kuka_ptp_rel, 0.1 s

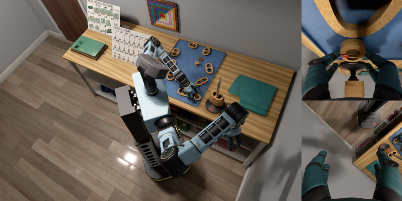R joints 15 134 11 108 -40 99 110, 333 -341 491, 0 0 -100, 0 100 0, 112, tips 19 -66 131, 19 66 131, -19 66 131, -19 -66 131. L joints 46 72 -95 126 -153 31 125, 370 163 33, 40 -43 -81, 72 69 -1, 51, tips 19 35 131, 19 -31 131, -19 -42 131, -19 42 131. Torso joints 758. Base. Camera 40 -663 1504, -1 53 -85, 96 -25 -16

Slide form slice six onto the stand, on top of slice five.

L: PTP_REL {A1 1.93, A2 1.73, A3 0.93, A4 2.78, A5 3.69, A6 1.84, A7 -1.88}
L: GRIP(36.0)
